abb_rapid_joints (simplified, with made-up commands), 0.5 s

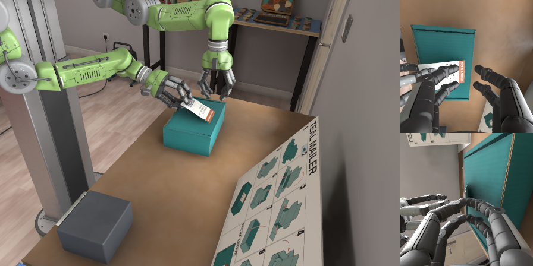R joints -48 -26 22 97 103 64 51, 486 -8 121, 93 -1 -38, -38 0 -93, 0, tips 18 -6 146, 18 6 146, -18 6 145, -18 -6 145. L joints -21 15 54 36 133 126 -23, 581 13 156, 7 1 -100, 100 3 7, 29, tips 19 22 147, 18 -22 147, -18 -23 146, -18 22 146. Torso joints 829. Base. Camera 731 -827 593, -18 80 -58, 96 27 6
T_ROB_R: MoveAbsJ [-48.4,-25.7,21.9,97.3,103.2,63.8,50.6], v10, fine, tool0;
T_ROB_R: g_MoveTo 0.0;
T_ROB_R: Set_thumb [18.3,-5.6,146.1];
T_ROB_R: Set_index [18.4,5.6,145.7];
T_ROB_R: Set_middle [-18.4,5.7,145.5];
T_ROB_R: Set_ring [-18.4,-5.7,145.4];
T_ROB_L: MoveAbsJ [-21.0,14.8,54.0,35.9,133.5,126.3,-22.5], v10, fine, tool0;
T_ROB_L: g_MoveTo 28.6;
T_ROB_L: Set_thumb [18.7,22.3,146.7];
T_ROB_L: Set_index [18.4,-22.3,146.6];
T_ROB_L: Set_middle [-18.4,-22.6,146.3];
T_ROB_L: Set_ring [-18.4,21.9,146.4];
Set_torso [829.3];
Set_base [0.0,0.0,0.0];

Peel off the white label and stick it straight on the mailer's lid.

T_ROB_R: MoveAbsJ [-45.9,-26.4,26.5,98.6,113.9,69.3,37.4], v40, fine, tool0;
T_ROB_R: Set_thumb [18.3,5.1,140.8];
T_ROB_R: Set_index [18.4,-8.5,138.3];
T_ROB_R: Set_middle [-18.4,-6.6,139.4];
T_ROB_R: Set_ring [-18.4,8.9,137.7];
T_ROB_L: MoveAbsJ [-22.5,21.2,39.6,35.1,141.6,112.2,-14.7], v150, fine, tool0;
T_ROB_L: Set_thumb [18.7,22.4,146.7];
T_ROB_L: Set_index [18.4,-22.2,146.7];
T_ROB_L: Set_middle [-18.4,-22.9,146.4];
T_ROB_L: Set_ring [-18.4,22.2,146.5];
Set_base [0.0,-0.1,0.0];
